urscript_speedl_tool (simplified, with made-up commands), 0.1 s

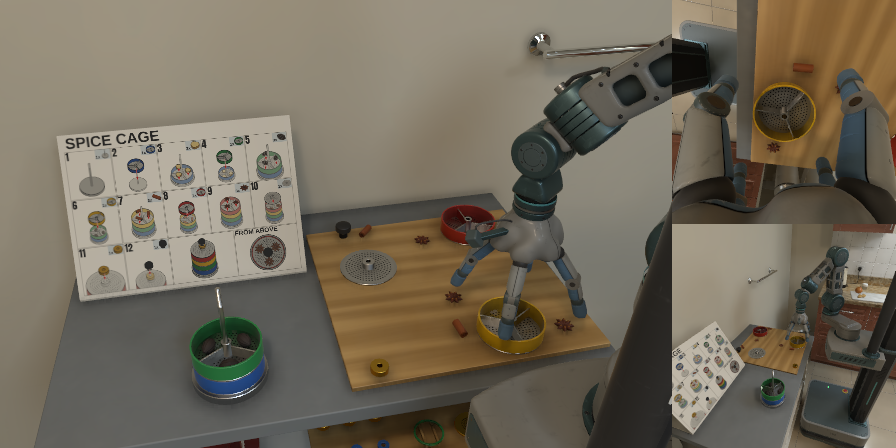R 284 650 755, 0 100 0, 41 0 91, 155, tips 0 -88 159, 97 0 156, 0 86 160, -97 0 156. Base. Camera 744, -1 56 83, 100 1 0

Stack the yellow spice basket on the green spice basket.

speedl(in_tool([0.000, 0.000, 0.000, 0.00, 0.00, 0.00]), a=5)
rq_move(0)
set_thumb([0.000, 0.000, 0.000])
set_index([0.000, 0.000, 0.000])
set_middle([0.000, 0.000, 0.000])
set_ring([0.000, 0.000, 0.000])
set_base([0.000, 0.000, 0.00])
